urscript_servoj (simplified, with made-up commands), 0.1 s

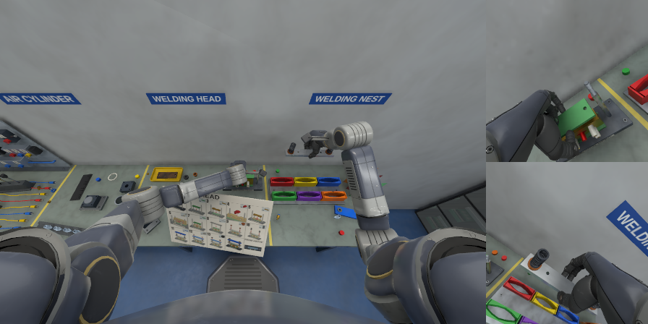R joints 53 37 -54 103 26 -85 12, 524 -272 307, 0 0 -100, 100 0 0, 25, tips 15 27 124, 23 66 125, 6 66 125, -10 43 56, -22 42 51. L joints 15 43 -89 68 7 -58 75, 533 2 103, 2 -3 -100, -100 0 -2, 22, tips 17 -21 107, 17 -72 107, 6 -45 64, -10 -42 58, -22 -41 52. Torso joints 770. Base. Head 0 54. Camera 107 -1 821, 58 0 -81, 0 -100 0
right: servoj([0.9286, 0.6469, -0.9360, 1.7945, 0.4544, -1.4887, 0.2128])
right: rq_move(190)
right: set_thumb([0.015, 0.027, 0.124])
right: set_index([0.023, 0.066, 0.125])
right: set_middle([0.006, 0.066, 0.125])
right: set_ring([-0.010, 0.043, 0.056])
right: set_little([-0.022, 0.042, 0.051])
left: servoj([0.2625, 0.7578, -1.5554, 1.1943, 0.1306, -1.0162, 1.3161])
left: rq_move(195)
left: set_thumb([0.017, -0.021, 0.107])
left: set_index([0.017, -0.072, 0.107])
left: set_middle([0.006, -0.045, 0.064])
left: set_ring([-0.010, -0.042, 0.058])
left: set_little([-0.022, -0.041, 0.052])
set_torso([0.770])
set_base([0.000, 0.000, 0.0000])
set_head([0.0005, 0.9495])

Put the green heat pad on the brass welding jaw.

right: servoj([0.9281, 0.6484, -0.9352, 1.7960, 0.4552, -1.4909, 0.2138])
right: rq_move(228)
right: set_thumb([0.016, 0.048, 0.117])
right: set_index([0.023, 0.056, 0.122])
right: set_middle([0.005, 0.056, 0.121])
right: set_little([-0.021, 0.042, 0.051])
left: servoj([0.2607, 0.7539, -1.5554, 1.1791, 0.1333, -1.0009, 1.3102])
left: rq_move(237)
left: set_thumb([0.016, -0.024, 0.106])
left: set_index([0.018, -0.069, 0.106])
left: set_little([-0.021, -0.041, 0.053])
set_base([0.000, 0.000, 0.0001])
